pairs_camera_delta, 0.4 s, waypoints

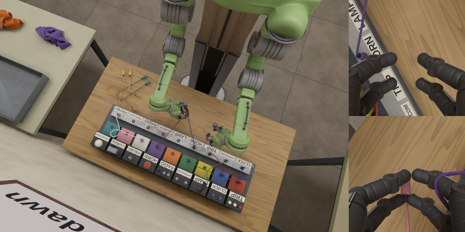R 58 -25 1155, 55 16 82, 9 97 -25, 0, tips 18 -2 143, 18 14 145, -18 8 146, -18 -11 146. L 212 101 1074, -20 -4 98, 80 -58 14, 24, tips 18 20 147, 18 -20 146, -18 -20 146, -18 20 147. Base. Camera 1237, 0 -25 -97

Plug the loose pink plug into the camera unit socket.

R: position x=-62 y=-28 z=-29 rotation rx=-1.6 ry=-16.1 rz=+3.5 grip=+24 thumb thumb_x=+0 thumb_y=-17 thumb_z=+3 index index_x=+0 index_y=+6 index_z=+1 middle middle_x=+0 middle_y=+13 middle_z=+1 ring ring_x=+0 ring_y=-9 ring_z=+1 | L: position x=+1 y=-1 z=+0 rotation rx=-0.4 ry=+0.3 rz=+0.3 grip=+1 thumb thumb_x=+0 thumb_y=-1 thumb_z=-1 index index_x=+0 index_y=-1 index_z=+0 middle middle_x=+0 middle_y=+0 middle_z=+0 ring ring_x=+0 ring_y=+0 ring_z=+0 | base forward=+0 left=+0 turn_left=+0.0
